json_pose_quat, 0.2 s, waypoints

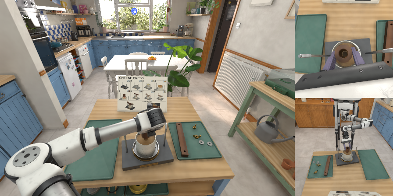R 736 82 186, 50 24 -83, 43 -90 0, 46. Base. Camera 259 12 691, 84 11 -53, 13 -99 0
{"arm": {"position": [0.736, 0.082, 0.186], "rotation": [0.063, -0.932, -0.213, -0.285], "gripper": 0.046}, "base": [0.000, 0.000, 0.000]}

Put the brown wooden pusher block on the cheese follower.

{"arm": {"position": [0.736, 0.082, 0.181], "gripper": 0.037}}
